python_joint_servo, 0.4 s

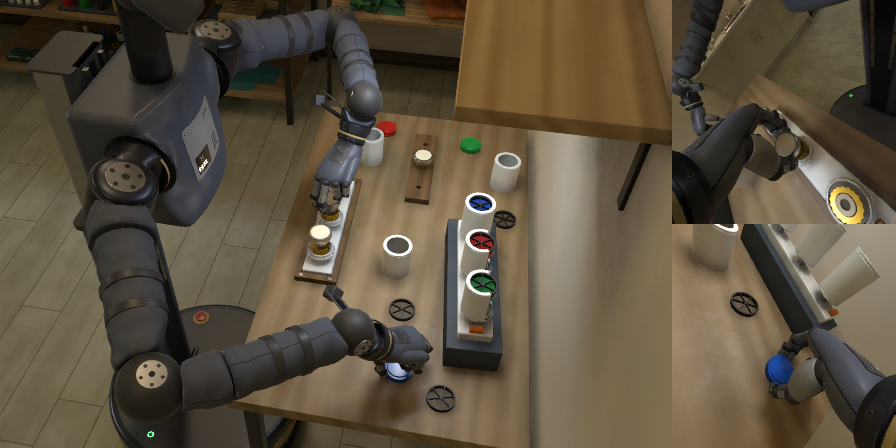R joints 67 63 -82 103 76 -43 2, 544 -244 15, 2 1 -100, 77 64 2, 45, tips 15 17 125, 24 77 126, 6 77 125, -10 41 56, -22 41 51. L joints 75 52 -82 125 105 -63 -43, 345 86 88, 0 -2 -100, 34 94 -2, 36, tips 16 -20 124, 24 -72 125, 5 -71 124, -10 -43 56, -22 -42 51. Torso joints 675. Base. Camera 571 -934 1075, -14 69 -71, 98 21 0
right.servo_j([1.173, 1.091, -1.428, 1.800, 1.320, -0.744, 0.028])
right.gripper.move(0.045)
right.move_thumb(0.015, 0.017, 0.125)
right.move_index(0.024, 0.077, 0.126)
right.move_middle(0.006, 0.077, 0.125)
right.move_ring(-0.010, 0.041, 0.056)
right.move_little(-0.022, 0.041, 0.051)
left.servo_j([1.315, 0.901, -1.432, 2.177, 1.839, -1.094, -0.756])
left.gripper.move(0.036)
left.move_thumb(0.016, -0.020, 0.124)
left.move_index(0.024, -0.072, 0.125)
left.move_middle(0.005, -0.071, 0.124)
left.move_ring(-0.010, -0.043, 0.056)
left.move_little(-0.022, -0.042, 0.051)
torso.move(0.675)
base.move(0.000, 0.000, 0.000)

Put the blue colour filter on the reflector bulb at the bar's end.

right.servo_j([1.176, 1.092, -1.426, 1.804, 1.321, -0.748, 0.030])
right.gripper.move(0.030)
right.move_thumb(0.016, 0.031, 0.122)
right.move_index(0.023, 0.069, 0.125)
right.move_middle(0.006, 0.070, 0.123)
right.move_ring(-0.010, 0.042, 0.056)
right.move_little(-0.021, 0.041, 0.051)
left.servo_j([1.323, 0.903, -1.424, 2.182, 1.851, -1.110, -0.746])
left.gripper.move(0.021)
left.move_thumb(0.019, -0.062, 0.108)
left.move_index(0.022, -0.051, 0.119)
left.move_middle(0.005, -0.051, 0.117)
left.move_little(-0.021, -0.041, 0.051)
torso.move(0.674)
